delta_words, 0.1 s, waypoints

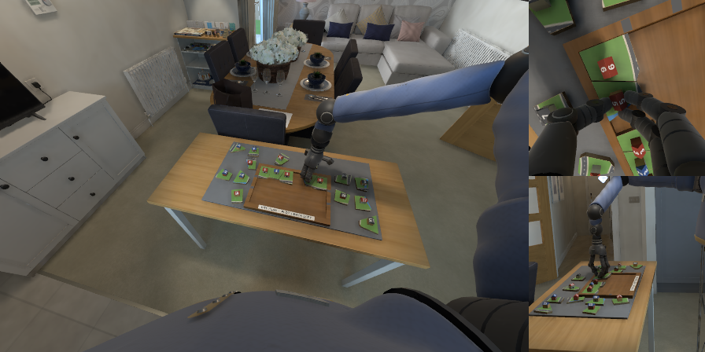R 227 704 584, -1 100 0, -60 0 -80, 13, tips 0 -19 176, 15 20 178, -15 13 177. Base. Camera 760, 0 77 64, 100 0 0

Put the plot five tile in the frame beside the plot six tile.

R right 1 down 5 close 12t500502499i500495498m500501500 B500501500
